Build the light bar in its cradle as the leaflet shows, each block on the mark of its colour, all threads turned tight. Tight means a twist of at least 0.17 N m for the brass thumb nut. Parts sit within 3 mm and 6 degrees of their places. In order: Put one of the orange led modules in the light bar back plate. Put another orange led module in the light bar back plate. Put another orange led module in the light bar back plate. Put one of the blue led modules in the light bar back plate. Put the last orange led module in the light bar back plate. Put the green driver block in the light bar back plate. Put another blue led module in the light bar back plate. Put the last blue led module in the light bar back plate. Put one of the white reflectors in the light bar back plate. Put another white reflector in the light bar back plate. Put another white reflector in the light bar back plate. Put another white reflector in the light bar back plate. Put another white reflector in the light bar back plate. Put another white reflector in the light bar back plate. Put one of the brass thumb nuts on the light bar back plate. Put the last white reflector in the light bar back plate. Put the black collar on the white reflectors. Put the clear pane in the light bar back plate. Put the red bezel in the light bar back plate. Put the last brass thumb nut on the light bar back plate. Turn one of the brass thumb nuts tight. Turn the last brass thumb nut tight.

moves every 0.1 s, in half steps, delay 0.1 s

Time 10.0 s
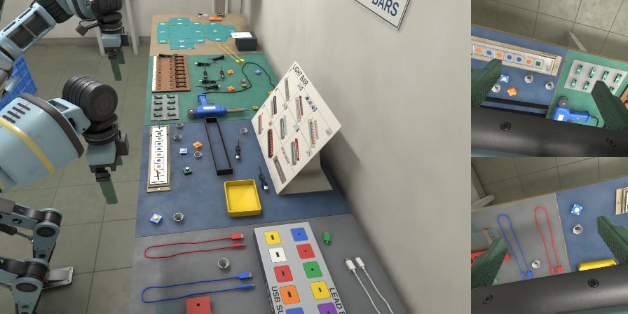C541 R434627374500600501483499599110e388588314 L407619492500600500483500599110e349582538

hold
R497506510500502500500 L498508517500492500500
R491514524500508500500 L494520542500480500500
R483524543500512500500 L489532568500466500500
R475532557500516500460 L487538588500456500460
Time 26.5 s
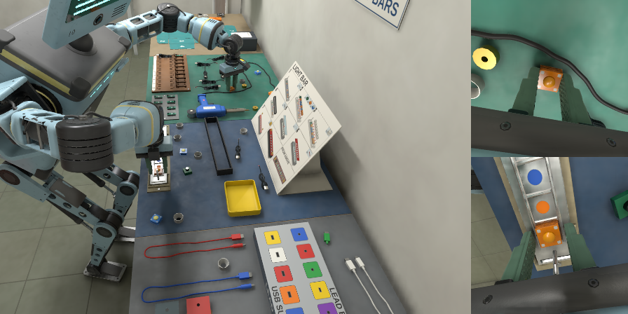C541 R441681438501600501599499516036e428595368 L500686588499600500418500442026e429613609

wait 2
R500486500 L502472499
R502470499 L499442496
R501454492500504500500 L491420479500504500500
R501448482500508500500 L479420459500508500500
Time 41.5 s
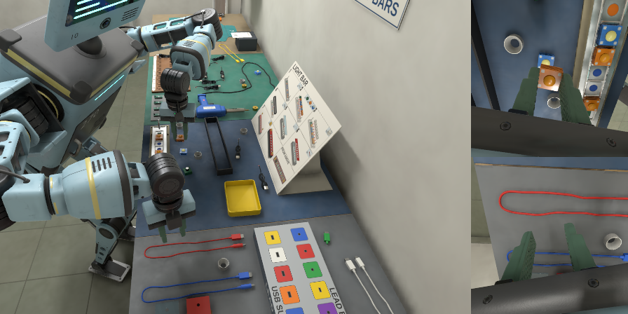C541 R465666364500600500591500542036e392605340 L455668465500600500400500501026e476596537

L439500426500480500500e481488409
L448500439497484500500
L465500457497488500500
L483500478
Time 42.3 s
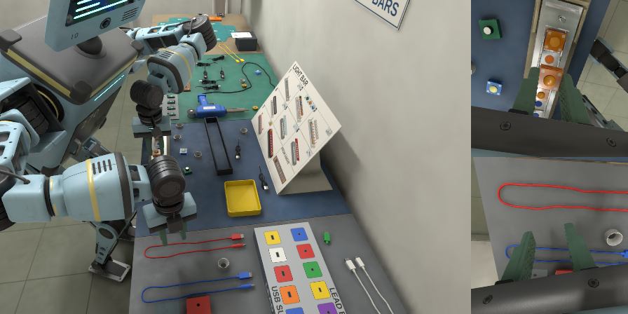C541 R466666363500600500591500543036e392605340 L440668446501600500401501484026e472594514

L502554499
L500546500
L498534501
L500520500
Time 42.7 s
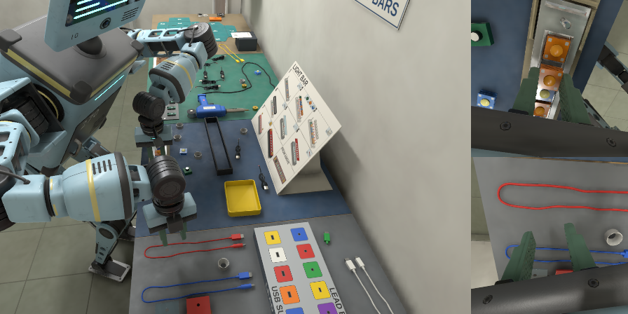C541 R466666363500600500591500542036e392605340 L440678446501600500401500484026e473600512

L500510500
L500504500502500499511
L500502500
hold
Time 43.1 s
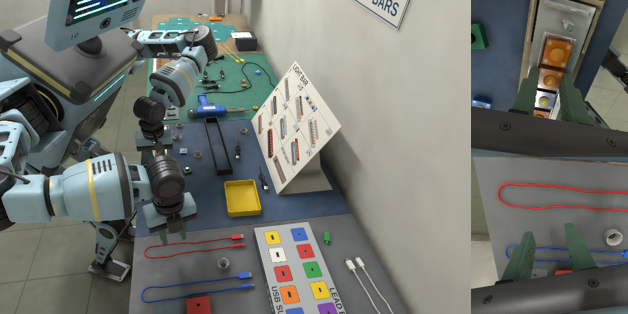C541 R466666363500600500591500542036e392605340 L440681446501600500401501484026e473602511

hold
hold
hold
R506500491 L500472500
R514500482 L501442502
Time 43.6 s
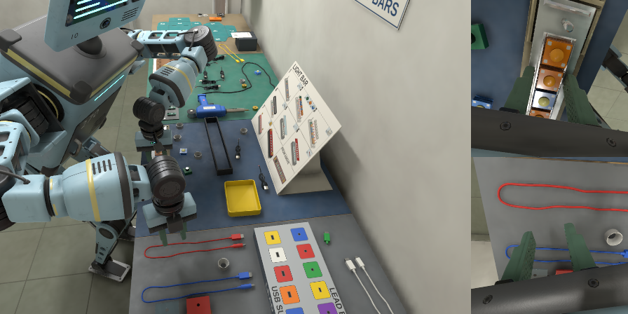C541 R466666362500600500591500542036e392605340 L440679446501600500401501484037e472600511

R519500473 L508418507500496500500
R525500466 L515412516500490500500e495448534
R530500460 L533428537501488502500
R532500456 L554452557501488502500
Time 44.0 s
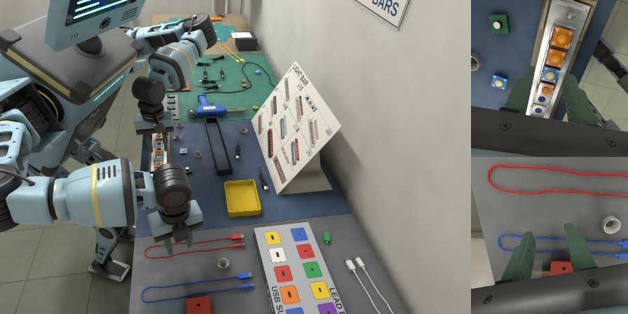C541 R471666356500600500591500543036e394605341 L442664449501600500402501479037e472593516

R532500456 L567478572500488500500
R533500457 L571492577500488500500
R530500460 L571500577501488502500
R525500466 L570502575501488502500e501508590
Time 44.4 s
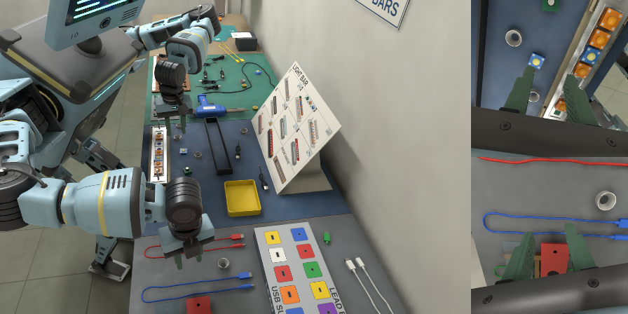C541 R477666346500600500591500542036e400606343 L457659464500600500404500471037e475591535

R518500474 L571500577502488499500e494504588
R513500480 L571498577502488499500e490506586
R507500490 L570500575500488500500e488512580
L573502576500488500500e485516576
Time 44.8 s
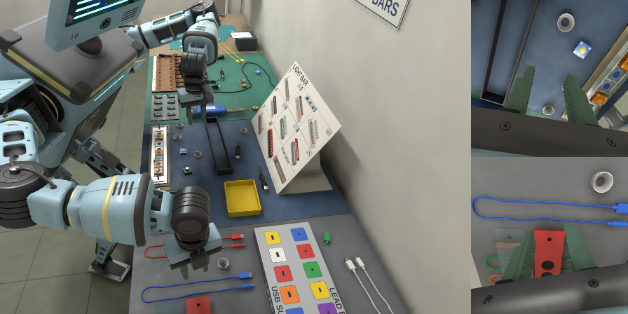C541 R481666341500600500591500542036e404607345 L472659481500600501408500462037e474593554

R500500500 L571500577500488500500e482514569
L570500575500488500500e480512563
L573500576502488499500
L571500577502488499500
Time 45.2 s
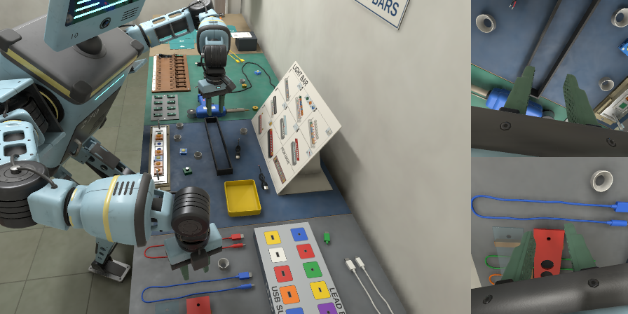C541 R481666341500600500591500542036e404607345 L487659497500600500411500454037e470596570

L570500575500488500500
L570500575500488500500
L571500577502488499500
L573500576502488499500e485506527
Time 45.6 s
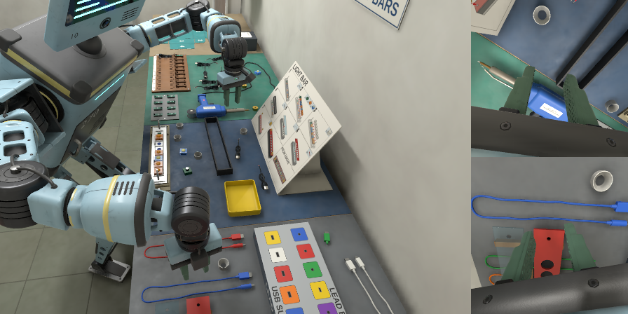C541 R481666341500600500591500542036e404607345 L503659514499600500416500446037e466600580

L571500577500488500500e489504518
L567500572500488500500e494508512
L557500562502490499500e496508508
L544500545502494499500e500500500
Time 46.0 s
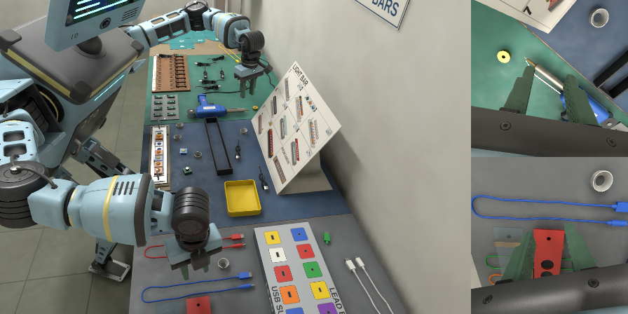C541 R481666341500600500591500542036e404607345 L517659530499600501421500438037e464601585

L524500525
hold
hold
hold
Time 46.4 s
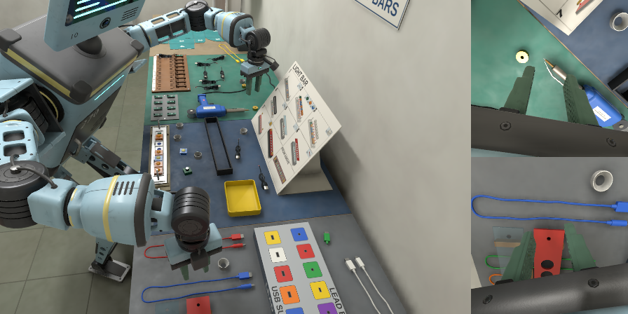C541 R481666341500600500591500542036e404607345 L522659535499600501422500437037e464602585

L500500500499498498500
B497503500
L500500500500500500500 B491509500
B484516500
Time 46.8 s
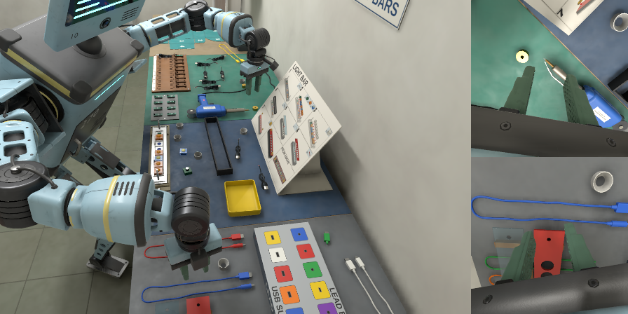C541 R481667342500600500591500542036e404607346 L521660536500600501423500436037e463602585

B477521500
B472526500
B469530499
B466533499
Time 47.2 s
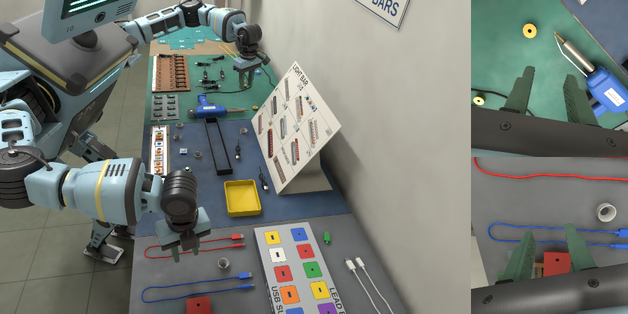C541 R473666354500600500591500542036e397607356 L514659548500600501423500437037e457602596

B464534500
B464535500
B465534499
L502500499 B467532499
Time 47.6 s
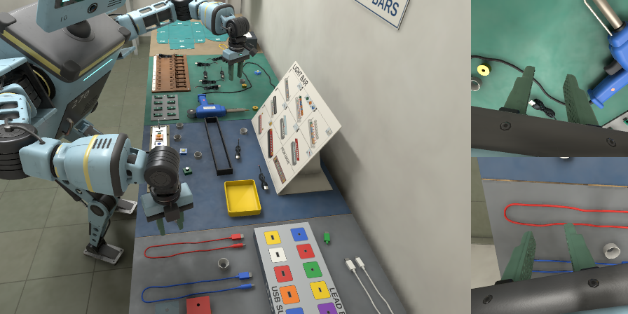C541 R462666372500600500591500542036e386607374 L503659566500600501423500437037e446602614

B470528500
B475524500
B480519500
B486513500
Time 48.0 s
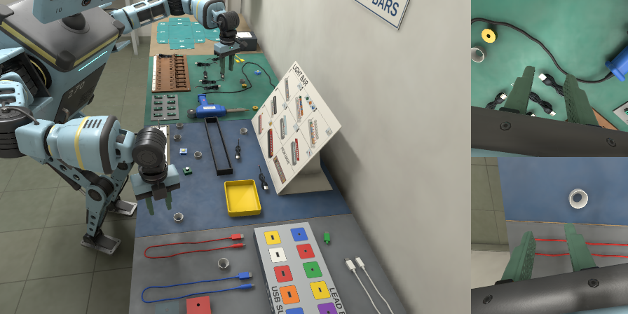C541 R452666387500600499591500542036e376607390 L494659581500600501422500437037e437602629

B493507500
R500502497502500499500 B498503500
B500504500
R502502499 B500509500
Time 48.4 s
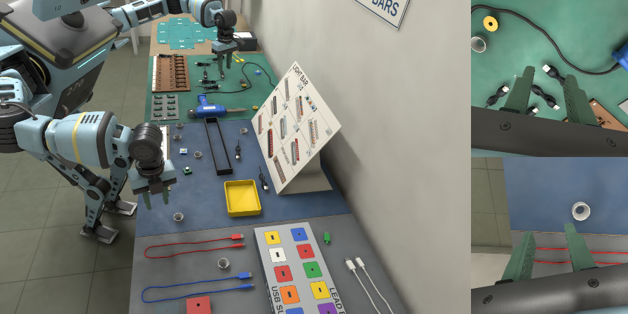C541 R451666390501600500591499542036e373607395 L492659584500600501422500437037e434602634

B500515500
B500520500
B499524499
B499528499
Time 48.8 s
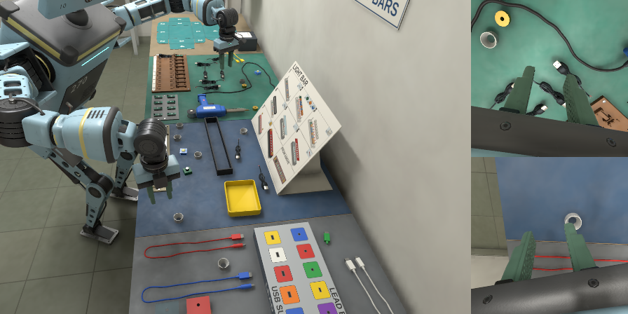C541 R453666397501600500591499542036e375607400 L494659591500600501422500437037e436602640

B499531499
B500533500
B500535500
B499536500
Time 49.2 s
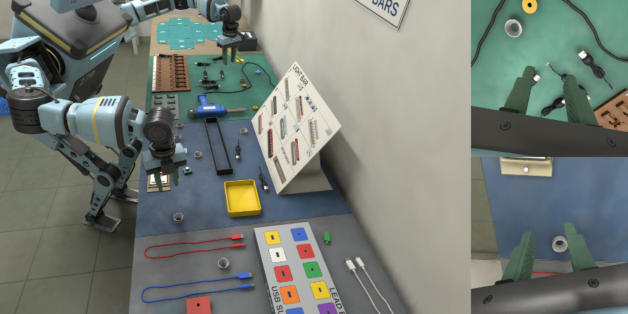C541 R456666410501600500591499542036e378607413 L497659604500600501422500437037e439602652

B499537499
B499537499
B500536499
B500534500
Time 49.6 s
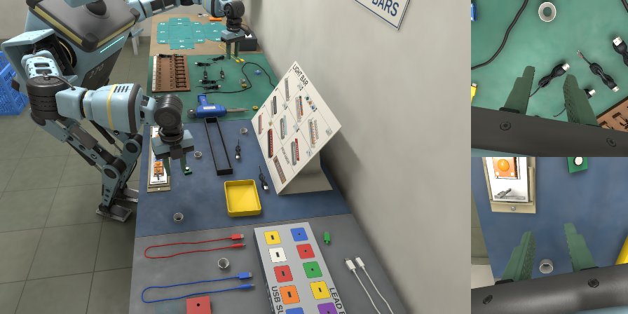C541 R459666426501600500591499542036e381607428 L501659619500600501422500437037e443602667

B499532500
B499529500
B500526500
B500522500
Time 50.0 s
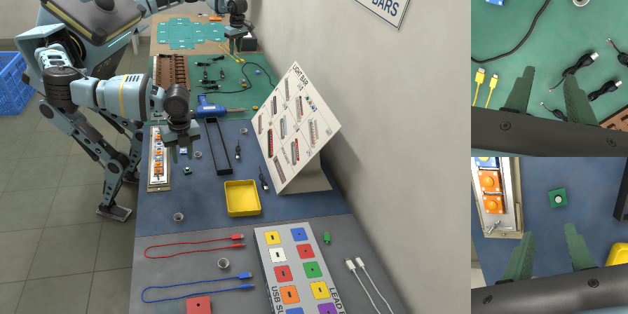C541 R462666439501600500591499542036e385607442 L505659632500600501422500437037e447602681

B500518499
B500513499
B500508500
hold
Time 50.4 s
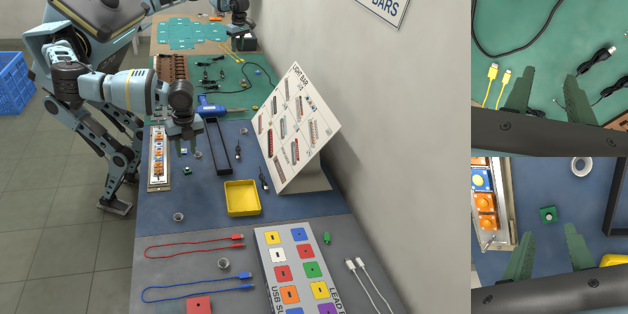C541 R464666445501600500591499542036e387607450 L507659639500600501422500437037e449602689

hold
hold
L524508495
L553518490
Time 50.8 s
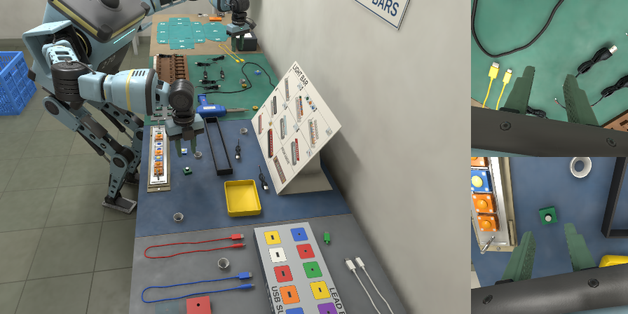C541 R464666445501600500591499542036e387607450 L507659639500600501422500437037e449602689

L576526485
L589530482
L586534485
L578536486
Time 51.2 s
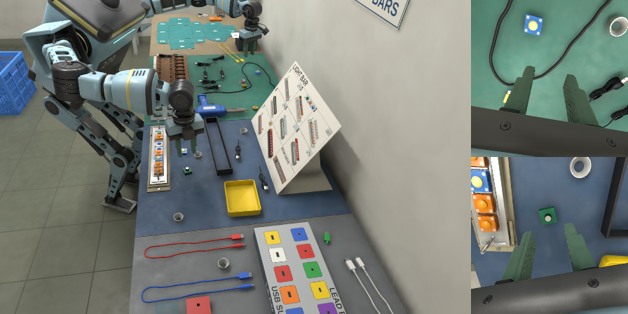C541 R464666446501600500591499542036e387607450 L524665636499600501422500437037e457605676

L557540489500498497500
L532546493
L516536498
L506516501
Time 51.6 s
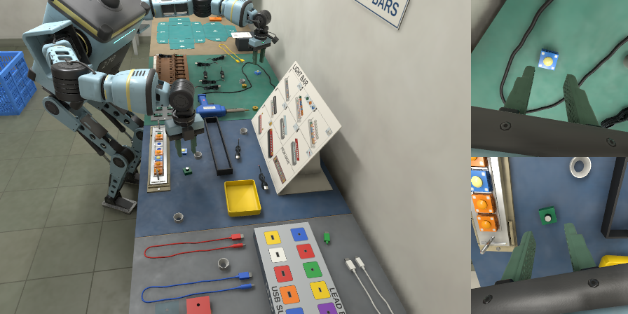C541 R464666446501600500591499542036e387607450 L534674634500600501423500437037e462612661

hold
L500500500
hold
R500512497 L502514499
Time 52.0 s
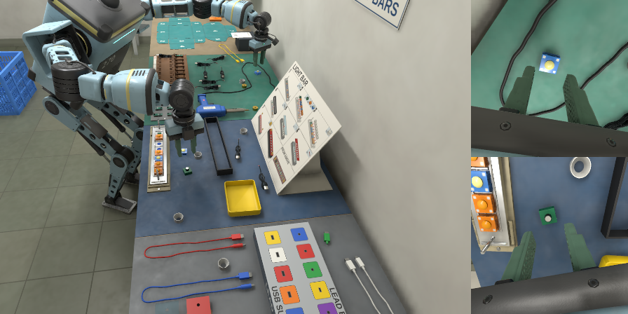C541 R464666446501600500591499542036e387607450 L535675634500600501423501437037e463613660

R498532494 L502534499500502500500
R498554494 L500546497
R500570493500502500500 L499546498
R499568496 L500532500
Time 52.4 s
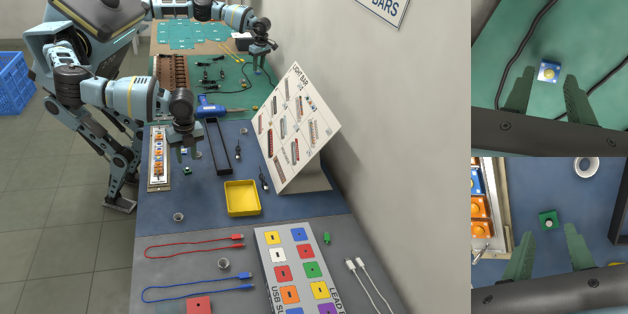C541 R464675445501600500591499541036e387610450 L535682634500600501422501437037e463616659

R499552498 L500516500
R500530500 L500506500
R500516500
hold
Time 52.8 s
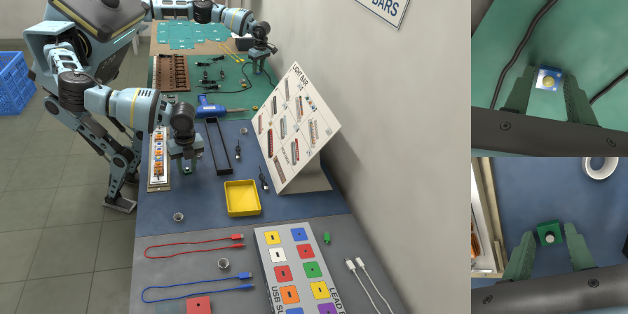C541 R464685444501600500591499541036e388615450 L535686634500600501422501437037e463619659

hold
R500500500500500500484 L500500500500500500484
hold
hold
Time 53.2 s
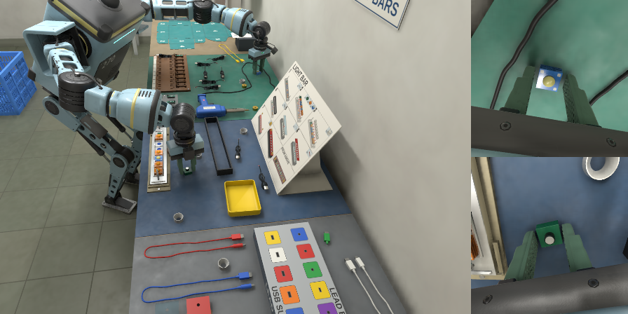C541 R464685444501600500591499541026e388615450 L535686634500600501422501437029e463619659

hold
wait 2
R500484500 L500474500
R499466498 L498446497
R498448501500502500500 L486422488500506500500
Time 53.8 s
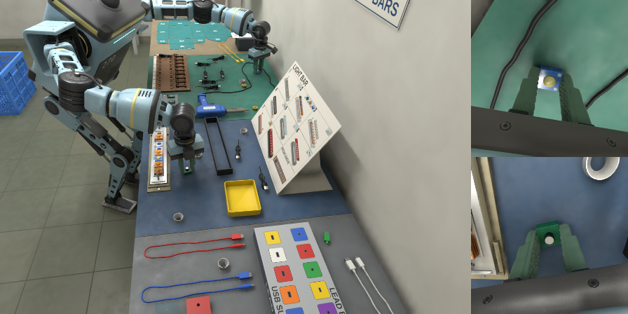C541 R464684444501600500591499541025e388615450 L535684634500600501422501437026e463618659

R493440508500504500500 L469418479500512500500e492444529
R486438521500506500500 L447440463500514500500
R477448535500508500500 L427470450500514503500
R468468550500510500500 L418492442500514503500
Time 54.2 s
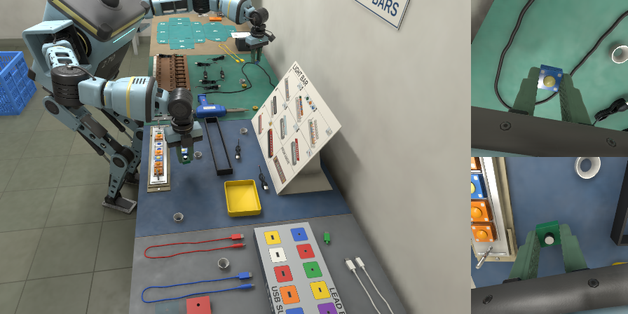C541 R463671446501600500592499538025e385609449 L529669629501600501418502443026e461607666

R462484556500510500500 L417496440498514501500
R459494559501510502500 L416500439500514500500
R459498561503510500500e473492491 L416500439498514501500
R462500562503510500500e477490493 L416500439500514503500e497488500
